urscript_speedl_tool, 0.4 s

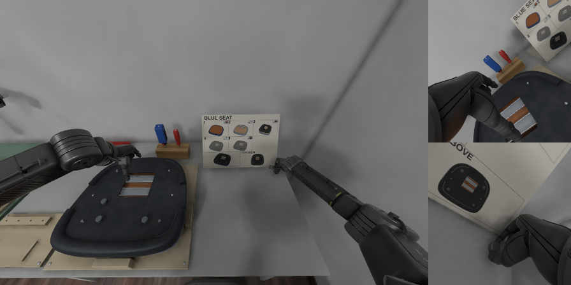R 347 650 491, 1 100 5, 22 -5 98, 10, tips 13 22 105, 13 52 106, 6 36 62, -8 34 55, -18 33 50. L -278 392 313, 0 100 0, 0 0 -100, 61, tips 13 11 103, 13 -89 104, 5 -37 63, -9 -34 56, -18 -33 50. Base. Head 0 42. Camera 1444, 0 67 74, 100 0 0

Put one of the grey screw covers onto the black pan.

speedl(in_tool([0.002, -0.013, -0.069, 0.00, 0.00, 0.00]), a=5) # right
rq_move(255) # right
set_thumb([0.000, 0.011, -0.001]) # right
set_index([0.001, -0.008, -0.002]) # right
set_middle([0.000, 0.000, -0.007]) # right
set_ring([0.000, 0.000, -0.003]) # right
set_little([0.002, 0.000, -0.004]) # right
speedl(in_tool([0.000, 0.000, 0.000, 0.00, 0.00, 0.00]), a=5) # left
rq_move(64) # left
set_thumb([0.000, 0.000, 0.000]) # left
set_index([0.000, 0.000, 0.000]) # left
set_middle([0.000, 0.000, 0.000]) # left
set_ring([0.000, 0.000, 0.000]) # left
set_little([0.000, 0.000, 0.000]) # left
set_base([0.000, 0.000, 0.000])
set_head([0.00, 0.00])
